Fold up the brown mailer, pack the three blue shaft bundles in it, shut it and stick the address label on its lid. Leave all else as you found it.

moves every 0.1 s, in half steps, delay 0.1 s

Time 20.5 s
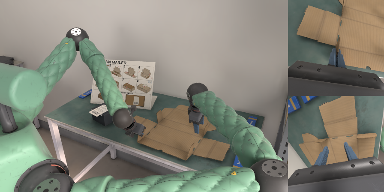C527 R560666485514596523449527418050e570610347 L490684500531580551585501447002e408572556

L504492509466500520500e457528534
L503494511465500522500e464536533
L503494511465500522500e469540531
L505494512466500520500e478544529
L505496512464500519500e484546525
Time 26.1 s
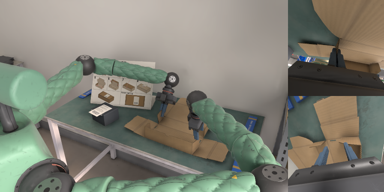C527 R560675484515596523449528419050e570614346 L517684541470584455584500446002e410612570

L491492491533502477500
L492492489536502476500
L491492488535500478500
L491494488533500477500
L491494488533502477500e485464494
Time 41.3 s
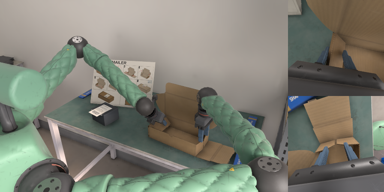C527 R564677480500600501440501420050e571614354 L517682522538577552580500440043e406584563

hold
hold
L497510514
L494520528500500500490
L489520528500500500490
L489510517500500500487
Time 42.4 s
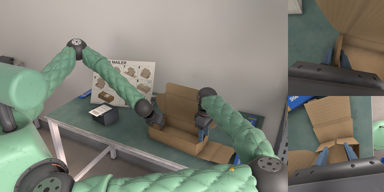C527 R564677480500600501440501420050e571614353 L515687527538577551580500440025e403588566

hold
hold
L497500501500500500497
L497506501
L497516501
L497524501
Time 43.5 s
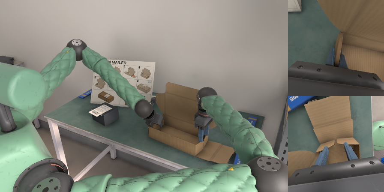C527 R564677480500600501440501420050e571614354 L515688527538578551580500440009e404589566

L498500504
hold
hold
hold
R504480493498494499470
R510458490499486497500
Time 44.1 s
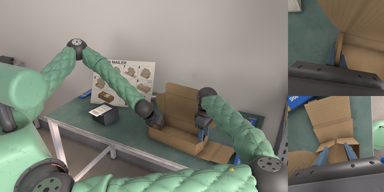C527 R564677480500600501440501420050e571614353 L515688527538577551580500440009e404588566

R513458489501474494500
R513478489502464492500e498492495 L497500501
R514492487500460491500
R516496488500460491500 L496500503
R518502487500460491500 L489500508503500499500
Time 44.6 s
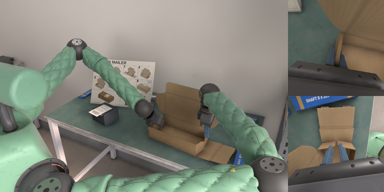C527 R568671477505600502461503408020e570611350 L515688527538577551580500440009e403588566

R518502487500460491500 L478500515
R519502485500460491500 L471500521
R518502487502460492500 L470500522
R519504485502460492500 L472500521e479506509
R521504486499460493500 L473500520e479504509
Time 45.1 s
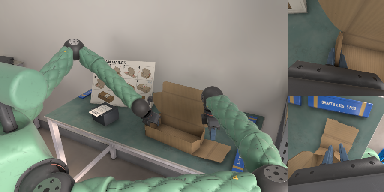C527 R574672474511599505496506400020e570613344 L510688530538577551580500440009e398589568

R522502485500460491500 L472500521e476506510
R520502488500460491500 L473500520
R519502485502460492500 L481500515
R519502485502460492500e499506486
R519502485502460492500e499508486
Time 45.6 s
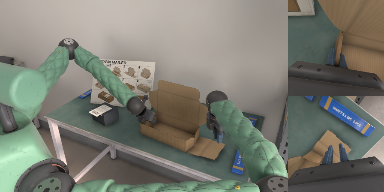C527 R579674470515598511532506405020e570615338 L505688535538577551580500440009e391588570

R518502487500460491500e499510488
R519504485500460491500e500518484
R516504488500460491500e499514488
R516506488502462492500e499514486
R515512490501464494500
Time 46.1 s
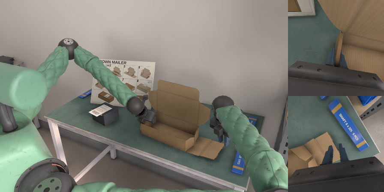C527 R585675467517597517564503423020e569617331 L505688535538577551580500440009e390588570

R515532490501470494500
R512554491500478496500
R506568494499488497500
R497568501
R486542509
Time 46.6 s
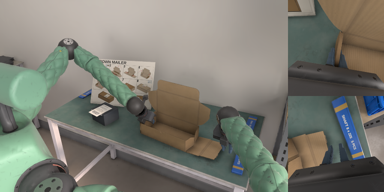C527 R589686464516596522580500440020e568622327 L505688535538577551580500440009e390588570

R478506515502502501500e506504523
R478468515508500507500e502494513
R482446513513500514500e499494497
R472440519520500518500e498502487
R460446528525502516500e499510490
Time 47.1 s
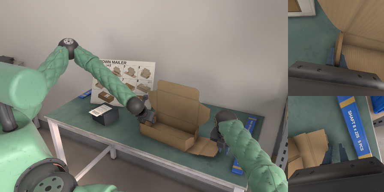C527 R585686467512596526580506440020e569623327 L504688535538577551580501440009e390588570

R443452542531504514500e499512493
R432456550533504511500e501510503
R429458551530504507500
R432456550526506503500
R432468550522506496500
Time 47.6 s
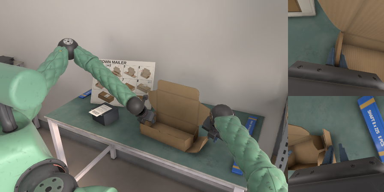C527 R572674477503587549576530442019e568624324 L504688535537577551580501440009e390588570

R437482550518506492540
R453502545516506491540
R470516538515504490540
R476522537515504490540e507512533
R471516537512506491514e508508541
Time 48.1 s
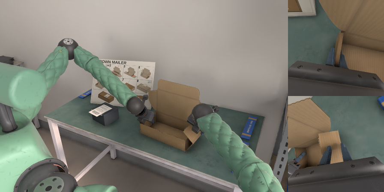C527 R559672488511578562575534443041e569626329 L504688535537577551581501441009e391588570

R468510537507506488500e509510550
R469508531502504488500e509512546
R481504519502502492500e505510537
R491502509
hold
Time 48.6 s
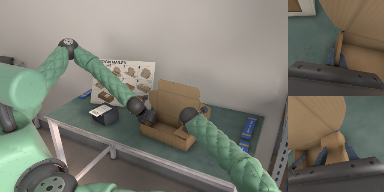C527 R553675496519573566576531443055e571627337 L504688535537578551581500441009e391588570

hold
hold
hold
R499506506491500488500
R501512512483498477500
R499516511478498470497
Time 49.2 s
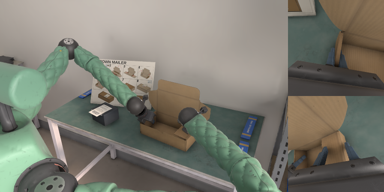C527 R553676496521573565577529443055e571627338 L504688535537578551581500441009e391588570

R498516504478500470490
R500520496482500474500
R503524495488500484500
R516534495493500492500e501508514
R529534497496500498480
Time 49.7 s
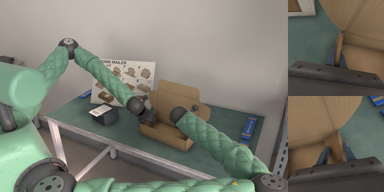C527 R554681497537576553581502441045e572623348 L504688535537578551580500441009e391588570

R530526496
R520512493
R513510493
R510510494499502497480
hold
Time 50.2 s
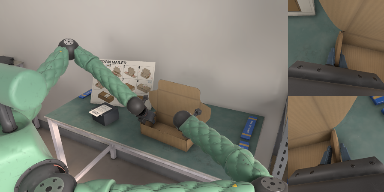C527 R558685497537576553581502442027e572625347 L505688535537578551581500441009e391589570

hold
hold
R508516498
R505524498
R503532499
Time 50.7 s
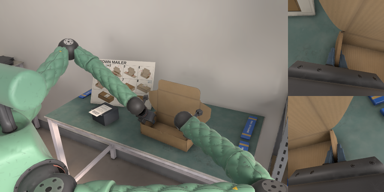C527 R559685496537576554581502441010e572625346 L505688535537577551581500441009e391589570

R503538499
R503536499497502501497
R502528501
R504520502
R504508502501502498497
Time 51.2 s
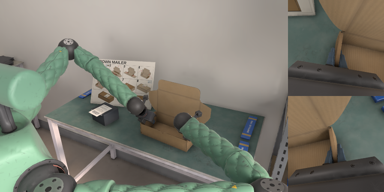C527 R559688496537577552581500441010e572626348 L505688535537577551581500441009e391589570

R504502502
R504500502
hold
hold
hold
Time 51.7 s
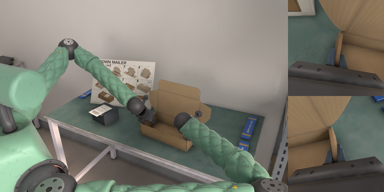C527 R559688496537577552581500441009e572626347 L505688535537577551581500441009e391589570

R498496499500500500500 L497496501500500500500
hold
hold
L496498498
hold
L498496499
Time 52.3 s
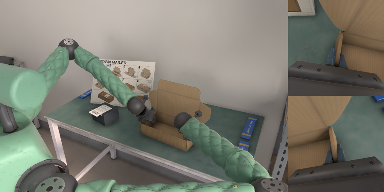C527 R559688496537577552581500441009e572626347 L505688535537577551581500441009e391589570

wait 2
L497498501
R497496501500500500540 L497498501500500500540
R497496501500500500540 L497498501500500500540
R498498499500500500537 L496498500500500500537
hold
